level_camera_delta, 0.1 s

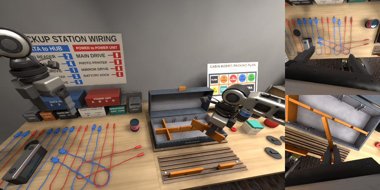R 322 393 271, 0 100 0, 75 0 67, 7. L -304 234 251, 0 100 0, 99 0 -15, 110. Base. Head 9 34. Camera 506, 0 57 82, 100 0 0

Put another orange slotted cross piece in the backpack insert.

R490500516500518500493 L500500500 B500500500 E499500
